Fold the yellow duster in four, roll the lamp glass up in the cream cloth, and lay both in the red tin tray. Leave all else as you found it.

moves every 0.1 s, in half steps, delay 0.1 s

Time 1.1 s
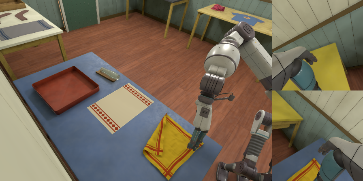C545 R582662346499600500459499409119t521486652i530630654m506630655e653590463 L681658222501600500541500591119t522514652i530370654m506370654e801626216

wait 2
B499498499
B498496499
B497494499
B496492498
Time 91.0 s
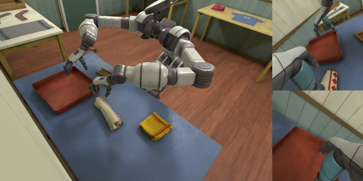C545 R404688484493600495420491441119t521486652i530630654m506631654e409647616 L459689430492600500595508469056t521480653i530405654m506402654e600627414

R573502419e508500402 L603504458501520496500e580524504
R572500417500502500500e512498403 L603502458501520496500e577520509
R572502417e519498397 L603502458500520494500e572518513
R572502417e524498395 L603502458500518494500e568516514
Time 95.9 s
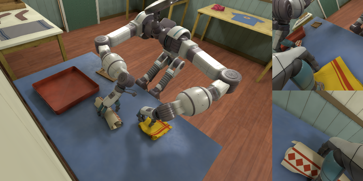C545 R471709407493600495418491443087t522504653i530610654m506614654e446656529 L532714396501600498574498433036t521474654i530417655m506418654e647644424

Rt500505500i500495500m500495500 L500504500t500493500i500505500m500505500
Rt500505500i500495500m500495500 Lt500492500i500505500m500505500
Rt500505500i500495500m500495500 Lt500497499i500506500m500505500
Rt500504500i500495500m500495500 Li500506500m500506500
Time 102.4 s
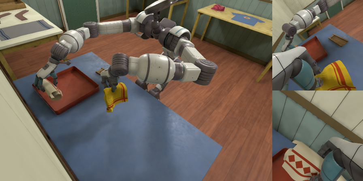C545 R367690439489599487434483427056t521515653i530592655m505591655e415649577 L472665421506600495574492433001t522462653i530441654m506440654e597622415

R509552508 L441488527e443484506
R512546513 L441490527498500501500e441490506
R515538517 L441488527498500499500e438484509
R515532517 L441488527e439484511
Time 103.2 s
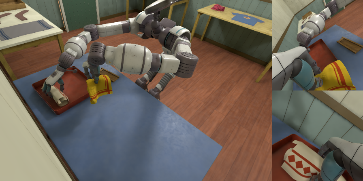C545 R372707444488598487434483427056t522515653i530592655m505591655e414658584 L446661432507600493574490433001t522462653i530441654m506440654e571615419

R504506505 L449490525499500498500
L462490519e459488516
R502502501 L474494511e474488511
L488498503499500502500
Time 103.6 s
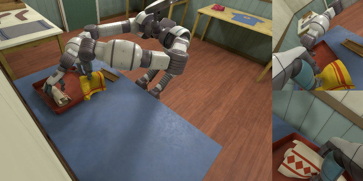C545 R372708445489598487434483427056t522515653i530593655m505591655e414659586 L436659436508599493574489433001t522462653i530441654m506440654e559614422

L498500501
L502500499
hold
hold
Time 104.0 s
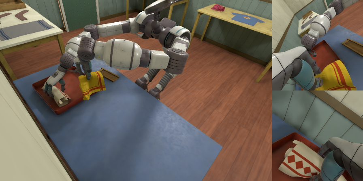C545 R373708445489598487434483427056t521516653i530592655m505591655e414659586 L435659437507599493574490433001t522462653i530441654m506440654e559613423

hold
hold
hold
hold
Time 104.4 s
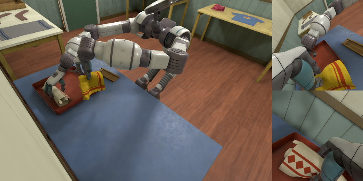C545 R373708445489598487434483427056t522516653i530592655m505591655e414659586 L435659437507599493574490433001t522462653i530441654m506440654e559613423

hold
hold
hold
hold
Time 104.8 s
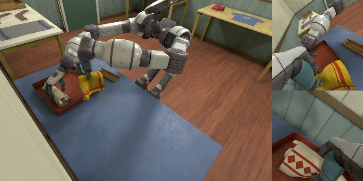C545 R373708445489598487434483427056t522516653i530592655m505591655e414659586 L435659437507599493574490433001t522462653i530441654m506440654e559613423

hold
hold
hold
hold
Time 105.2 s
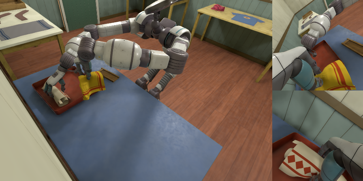C545 R373708445489598487434483427056t522516653i530592655m505591655e414659586 L435659437507599493574490433001t522462653i530441654m506440654e559613423

hold
hold
Rt501518498i500491498m500495498
Rt500505500i500504500m500507500
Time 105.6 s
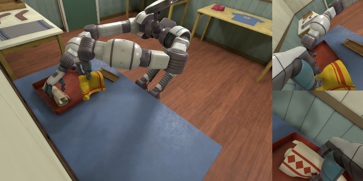C545 R373708445489598487434483427056t522516653i530593655m505591655e414659586 L435659437507599493574490433001t522462653i530441654m506440654e559613423

R500504500t500490500i500518500m500519500
Rt500484500i500522500m501520500
Rt500483499i500518499m500518499
Rt500491499i500508499m500509499
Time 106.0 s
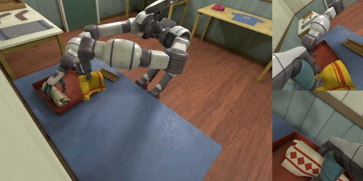C545 R373709445489599487434483427085t521505654i530612655m506609655e414659586 L435659437507599493574490433001t522462653i530441654m506440654e559613423

Rt500497500i500502500
hold
hold
hold
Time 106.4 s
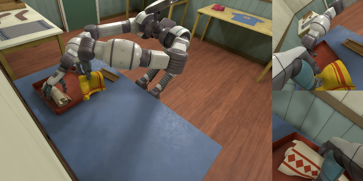C545 R373709445489598487434483427096t521500653i530616655m506616654e414659586 L435659437507599493574490433001t522462653i530441654m506440654e559613423

hold
hold
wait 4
R500498500
R500492500
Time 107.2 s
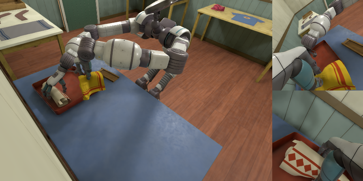C545 R373709445489598487434483427095t521500653i530616655m506616654e414659586 L435659437507599493574490433001t522462653i530441654m506440654e559613423

R500480500
R500466500
R500454500
R500446500e497472497
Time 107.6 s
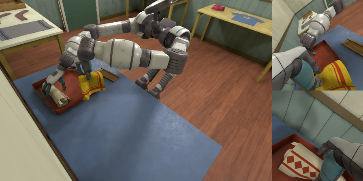C545 R373706445489598487434483427095t521500653i530616655m506616654e413658586 L435659437507599493574490433001t522462653i530441654m506440654e559613423

R497442503e496466501 L499502502
R493442510e495470505 L493506506
R480446524e493472521 L486514516
R464450543 L475522528
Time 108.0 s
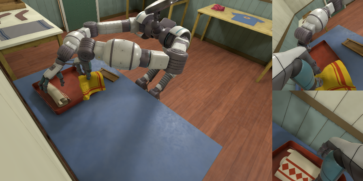C545 R372693446488598487434483427095t521500653i530616655m506616654e413652587 L434659437507599493574490433001t522462653i530441654m506440654e558613423

R451452562 L465532537
R445454570 L460536543e464506512
R443456577 L459540545499500498500
R446458580e492482560 L454538544497500497500
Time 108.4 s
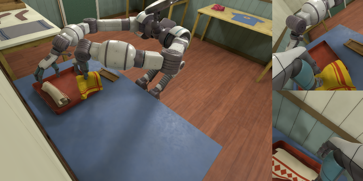C545 R362682458488598487434483427095t521500653i530616655m506616654e410647596 L428666445508599493574489433001t522462653i530441654m506440654e552615425

R453466584e494484566 L452538545497500497500
R459476591e496492574 L453536547495500497500
R465486595e498494580 L452534545495500495500
R468488599 L450528545494500493500
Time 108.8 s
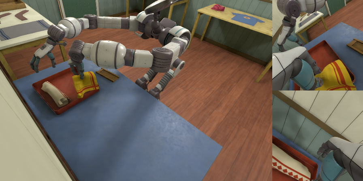C545 R352675477488598487434482427095t521500653i530616655m506616654e409645611 L418674454511599491573486434001t522462653i530441654m506440654e540616430

R468490600 L452526545491500492500
R468488600 L452524545490500493500e436492547
R472490597e511496576 L454526544490500493500e436496552
R472490593e511494570 L456530542491500490500e436504552
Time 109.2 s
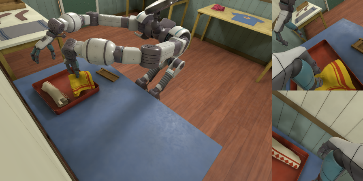C545 R345672498488598487434482427095t521500653i530616655m506616654e410645630 L407680463517597485572478435001t522462653i530441654m506440654e526617439

R476490576e512496557 L457536539491500490500e437510555
R484498552 L459542539489500491500e437514555
R491498527 L460542536489500491500e439516557
R496498509 L464544533491500490500e446518557
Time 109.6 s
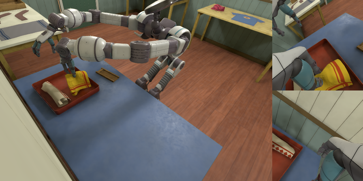C545 R340670515488598487434482427095t521500653i530616655m506616654e412644642 L398688472524595478570468437001t522462653i530441654m506440654e512619451

L465542531491500492500e451522555
L469544530492500494500e455522552
L471544529492502494500e456528552
R500500500 L471542529492502494500e455542552
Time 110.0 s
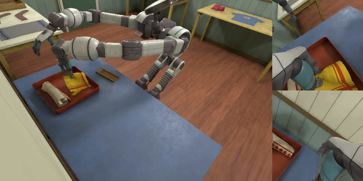C545 R339670516488598487434483427095t521500653i530616655m506616654e412644643 L391697479531591473568459439001t522462653i530441654m506440654e500624463

L472544527492500494500e458552551
L472542525492500494500e461552555
L477534521495500495500e468544549
L486526516495500497500e475534536
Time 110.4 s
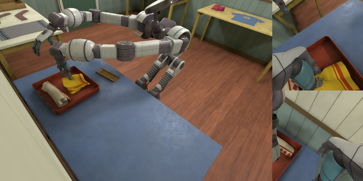C545 R339670516488598487434483427095t521500653i530616655m506616654e412644643 L385705483535588468565453441001t522462653i530441654m506440654e491634475

L491512507496500499500e487518520
hold
hold
hold
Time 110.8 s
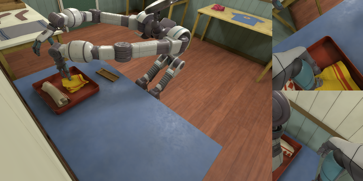C545 R339670516488598487434483427095t521500653i530616655m506616654e412644643 L383710486537587466564450442001t522462653i530441654m506440654e488639480

hold
L495500504
L492500509502500501500
L485500515503500503500e493518512
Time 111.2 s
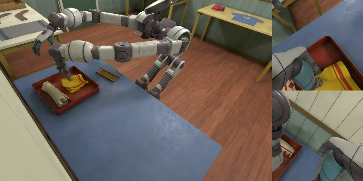C545 R339670516488598487434482427095t521500653i530616655m506616654e412644643 L382710486537587466564450442001t522462653i530441654m506440654e487639481

L480500518504500505500
L477502521505500505500
L478498519505500505500
L484500517504500505500
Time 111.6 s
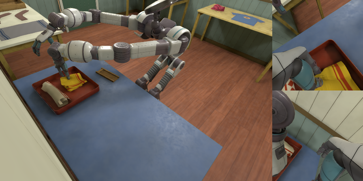C545 R339670516488598487434483427095t521500653i530616655m506616654e412644643 L378710490534589469566454440001t522462653i530441654m506440654e485642485

L488500510501500504500
hold
L499500502
hold
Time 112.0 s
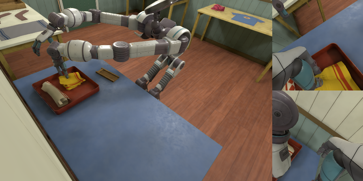C545 R339670516488598487434482427095t521500653i530616655m506616654e412644643 L375710493532590471567457440001t522462653i530441654m506440654e484643488

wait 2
Lt501489497i499500499m500496499
L499498502502500501500t500503500i500484503m500484501
L497498503t500513500i500472501m500469502
L497494503t500517501i500470500m500475501
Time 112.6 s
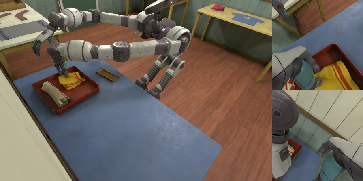C545 R339670516488598487434482427095t521500653i530616655m506616654e412644643 L375709493531590471567457439009t522461653i530432656m506431654e484643487

L496490507i500481498m500481499
L494478508501502502500t500505500i500492499m500486498
L492466509m500488499
L495458505502500501500m500494500
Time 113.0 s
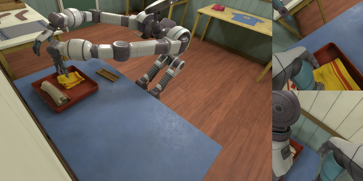C545 R339670516488598487434483427095t521500653i530616655m506616654e412644643 L374706494530591472567459439049t522476653i530408654m506405654e484642488

L501452502502500501500m500503501
L512448484506500507500m500506501e523468448
L525446470512500513500
L538446452518498520500
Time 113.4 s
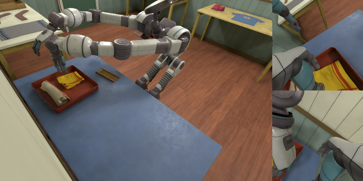C545 R339670517488598487434482427095t521500653i530616655m506616654e412644643 L374697494528592474568461438049t522477653i530408654m506405654e486637484

L549448445523500523500
L557444438526500524500e599502364
L561442435526500526500e606506374
L564444432529500527500e609520386
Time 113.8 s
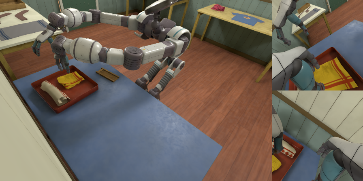C545 R339670516488598487434483427095t521500653i530616655m506616654e412644643 L385684482510599489573485433048t522477653i530408654m506407655e504634456

L565448430529500527500e611532400
L570464424528500525500e614546411
L573476421526500526500e615558422
L576490416526500526500e616566432
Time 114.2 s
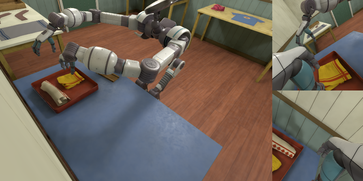C545 R339670516488598487434482427095t521500653i530616655m506616654e412644643 L397674470492599506573510433048t522477653i530408654m506407655e528640434

L578496416526500526500e613570443
L578498417526500524500e606570455
L574498423525500522500e595566469
L557498438520500519500e569552480
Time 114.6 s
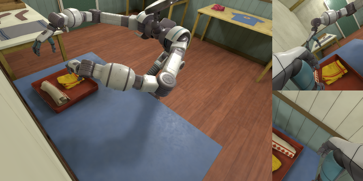C545 R339670516488598487434482427095t521500653i530616655m506616654e412644643 L414672451470592526568539438048t522477653i530408654m506407655e552654421

L538502458514500513500e549538490
L521504478508502506500
hold
hold
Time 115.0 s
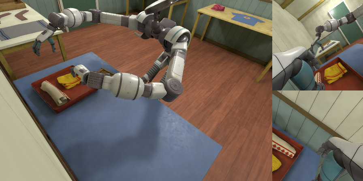C545 R339670516488598487434482427095t521500653i530616655m506616654e412644643 L421671444463586534564550442048t522477653i530408654m506408655e564662418

hold
L499510502501500502500
L495522505503498503500
L493542510508500506500
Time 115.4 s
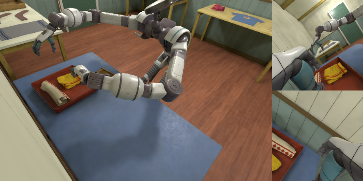C545 R339670516488598487434482427095t521500653i530616655m506616654e412644643 L421672444462586534563551442048t522477653i530408654m506408655e564663419

L490556515509500510500e505550509
L487566518512500511500e506558513
L487566520512500513500e502564516
L487566520512500513500
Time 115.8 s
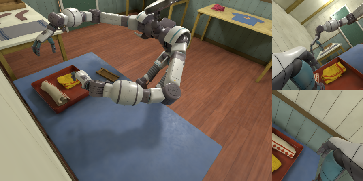C545 R339670516488598487434483427095t521500653i530616655m506616654e412644643 L419683447457581539560558445048t522477653i530408654m506407655e565673421

L488560518510500512500
L492546515507500509500
L494528510505500505500
L497512505
